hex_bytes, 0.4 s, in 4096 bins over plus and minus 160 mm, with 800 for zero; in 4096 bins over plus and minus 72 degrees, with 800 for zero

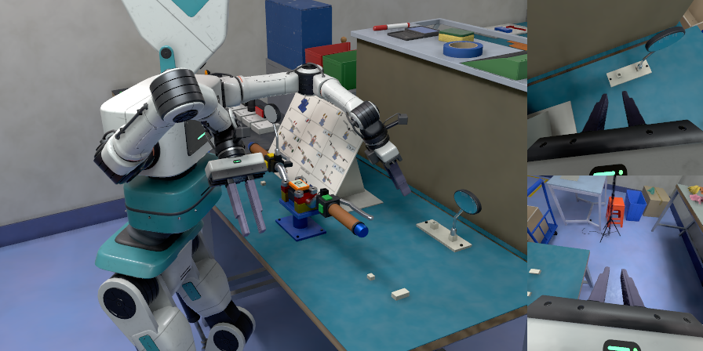R -55 672 1204, 25 71 -65, -92 -4 -38, 26. L 354 784 1605, 44 89 11, 23 1 -97, 34. Base. Camera 930, -2 41 91, 100 5 0

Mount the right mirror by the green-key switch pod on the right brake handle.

800800800800800800CB1944AEAAFA7CB93288CBC3800800800
